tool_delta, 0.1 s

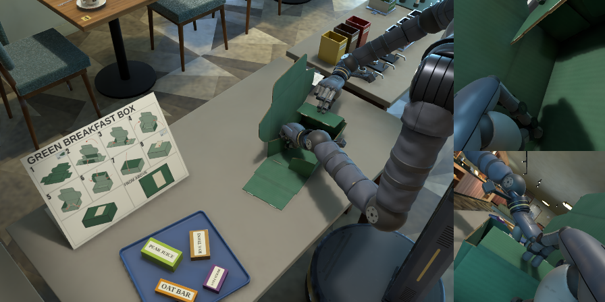R 349 988 1149, -38 75 -54, -44 -66 -61, 50, tips 15 14 124, 24 79 126, 6 79 125, -10 40 66, -21 39 60. L 210 1038 1023, -32 93 20, 13 25 -96, 0, tips 10 -44 122, 20 -37 120, 8 -54 127, -10 -44 56, -22 -42 51. Base. Camera 1071, 0 72 69, 100 0 0

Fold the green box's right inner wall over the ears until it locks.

R499507508517500500499t500500500i499500500m500500500r500500500l500500500 L504502505499502500501t511477489i498503498m497519489r500500500l501501501 B500500500
